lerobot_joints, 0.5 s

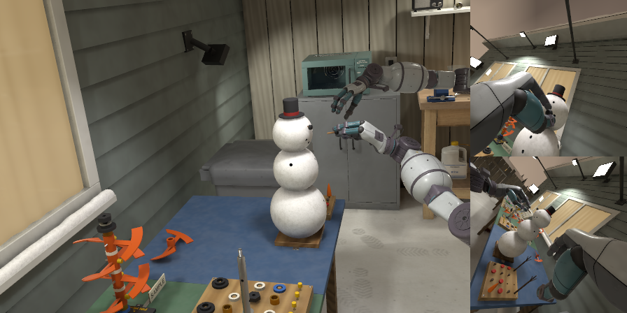R joints 50 67 -30 100 116 -45 -63, 718 -344 356, 46 32 -83, 33 80 50, 78, tips 21 9 153, 30 107 154, 6 107 154. L joints 46 31 -59 120 -66 -79 128, 689 61 387, 98 -20 -5, -18 -70 -69, 4, tips 21 -41 153, 24 -75 155, 9 -56 79. Torso joints 535. Base. Camera 484 1828 914, 31 -90 -32, -95 -30 -10
{"right_j1.pos": 50.5, "right_j2.pos": 66.7, "right_j3.pos": -29.9, "right_j4.pos": 100.0, "right_j5.pos": 116.5, "right_j6.pos": -44.9, "right_j7.pos": -63.1, "right_grip.pos": 66, "right_thumb_x.pos": 20.9, "right_thumb_y.pos": 8.6, "right_thumb_z.pos": 152.9, "right_index_x.pos": 30.2, "right_index_y.pos": 107.2, "right_index_z.pos": 154.4, "right_middle_x.pos": 5.8, "right_middle_y.pos": 107.1, "right_middle_z.pos": 154.4, "left_j1.pos": 45.8, "left_j2.pos": 30.5, "left_j3.pos": -58.7, "left_j4.pos": 119.8, "left_j5.pos": -65.7, "left_j6.pos": -79.4, "left_j7.pos": 128.0, "left_grip.pos": 4, "left_thumb_x.pos": 21.1, "left_thumb_y.pos": -40.6, "left_thumb_z.pos": 152.5, "left_index_x.pos": 23.8, "left_index_y.pos": -74.9, "left_index_z.pos": 154.5, "left_middle_x.pos": 8.8, "left_middle_y.pos": -55.9, "left_middle_z.pos": 79.0, "t1.pos": 534.7, "forward.pos": 0.0, "left.pos": 0.0, "turn_left.pos": 0.0}

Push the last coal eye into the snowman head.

{"right_j1.pos": 50.4, "right_j2.pos": 66.7, "right_j3.pos": -30.0, "right_j4.pos": 100.1, "right_j5.pos": 116.5, "right_j6.pos": -44.8, "right_j7.pos": -63.1, "right_grip.pos": 66, "right_thumb_x.pos": 21.0, "right_thumb_y.pos": 8.4, "right_thumb_z.pos": 152.9, "right_index_x.pos": 30.1, "right_index_y.pos": 107.2, "right_index_z.pos": 154.5, "right_middle_x.pos": 5.9, "right_middle_y.pos": 106.5, "right_middle_z.pos": 154.4, "left_j1.pos": 47.8, "left_j2.pos": 29.5, "left_j3.pos": -55.5, "left_j4.pos": 115.0, "left_j5.pos": -71.1, "left_j6.pos": -81.4, "left_j7.pos": 135.4, "left_grip.pos": 0, "left_thumb_x.pos": 21.5, "left_thumb_y.pos": -48.7, "left_thumb_z.pos": 150.4, "left_index_x.pos": 24.6, "left_index_y.pos": -67.5, "left_index_z.pos": 152.2, "left_middle_x.pos": 8.8, "left_middle_y.pos": -56.0, "left_middle_z.pos": 79.1, "t1.pos": 535.2, "forward.pos": 0.1, "left.pos": 0.1, "turn_left.pos": 0.0}
